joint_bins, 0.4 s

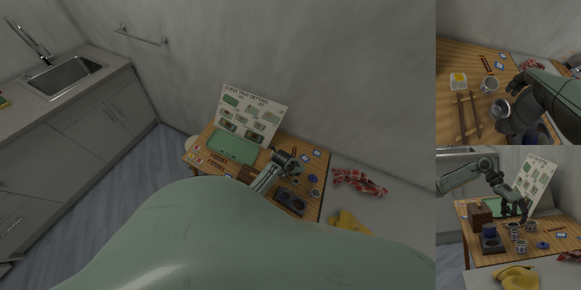R joints 55 5 108 -20 -82 32, 328 -451 75, 0 0 -100, 0 -100 0, 74, tips 20 10 149, 31 103 150, 8 103 150, -13 48 80. Torso joints 673. Base. Camera 97 -13 858, 51 -10 -85, -18 -98 0

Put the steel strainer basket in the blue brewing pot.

127 125 125 127 133 131 139 128 134 128 128 123 128 128 124 128 128 128 128 128 128 128 128
